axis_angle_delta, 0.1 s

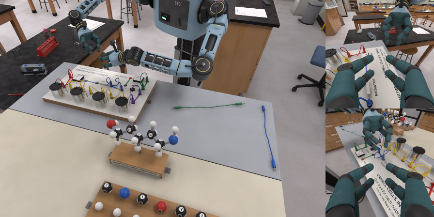R 441 -287 1020, 15 86 -49, 99 -17 0, 24, tips 19 -20 131, 19 20 131, -19 20 131, -19 -20 131. L 468 -159 1018, 15 -92 -37, -99 -16 0, 24, tips 19 20 131, 19 -20 131, -19 -20 131, -19 20 131. Base. Camera 980 673 1585, -54 -46 -70, -66 75 2

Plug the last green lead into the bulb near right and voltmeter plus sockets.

right position: -0.1 -0.3 -0.2; rotation: 0.54 -0.11 -0.84 3.0; index: 0.0 0.0 0.0; middle: 0.0 0.0 0.0; ring: 0.0 0.0 0.0
left position: 0.0 -0.2 0.1; rotation: -0.82 -0.14 0.56 4.8; middle: 0.0 0.0 0.0; ring: 0.0 0.0 0.0
base: 0.0 0.0 0.0
